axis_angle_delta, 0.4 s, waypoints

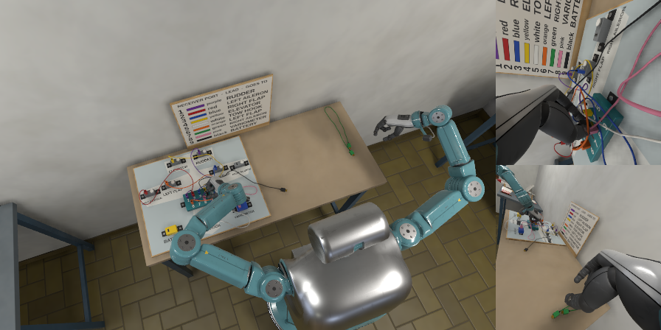R 474 -389 242, -4 31 -95, 75 64 18, 15, tips 15 26 124, 15 68 126, 7 44 74. L 534 350 79, 0 57 -82, -100 0 0, 4, tips 15 -32 125, 16 -59 126, 6 -44 65. Base. Camera 23 322 1356, 41 -12 -90, -33 -95 -2

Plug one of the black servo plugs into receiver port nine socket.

right position: 0.0 0.0 0.0; gripper: 1.5; thumb: 0.0 -0.1 0.1; index: 0.0 0.0 0.0; middle: 0.0 0.0 0.0
left position: -0.1 -0.7 -0.6; gripper: 0.0; thumb: 0.1 -0.7 -0.2; index: 0.1 0.7 -0.2; middle: 0.0 0.0 0.0
base: 0.0 0.0 0.0
